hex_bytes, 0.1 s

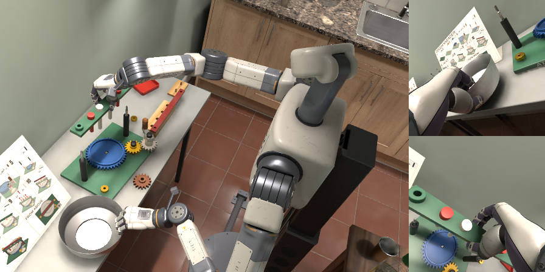R -184 920 923, -2 100 2, -90 -3 44, 35, tips 15 21 125, 24 71 125, 7 72 125, -10 43 56, -22 42 51. L -73 1169 612, -46 89 2, 89 46 -4, 0, tips 16 -43 123, 20 -56 125, 2 -52 125, -13 -51 121, -28 -58 109. Base. Camera 1227, 13 74 66, 99 -17 0

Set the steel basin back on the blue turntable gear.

800800800800800800C988008008008008008008008008008008008008008008008077D479C800800800FFF800800800800800800800800800800800800800800800800800800
